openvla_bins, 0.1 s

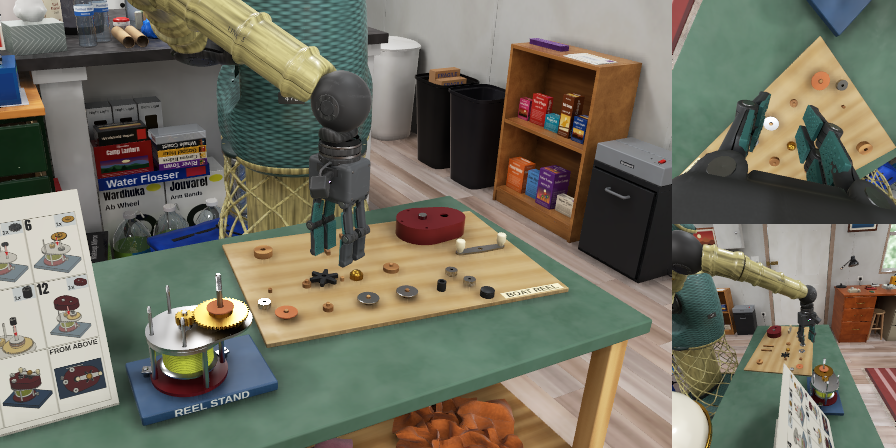R 2 34 1082, -2 91 42, -76 -29 58, 46. Camera 631, 2 -91 -42

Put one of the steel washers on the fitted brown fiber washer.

138 136 142 128 128 128 105
